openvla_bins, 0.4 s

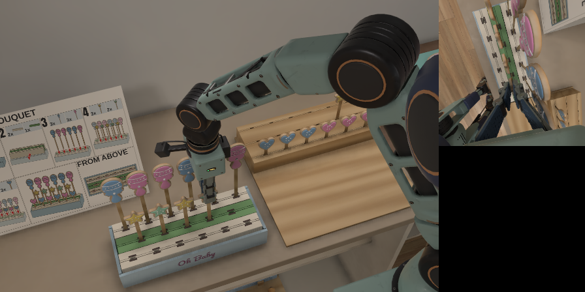R -26 105 1106, 3 62 78, -32 -74 60, 8. Base. Camera 1095, -3 -65 -76

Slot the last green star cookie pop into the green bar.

128 128 128 128 128 128 29 128 128 128
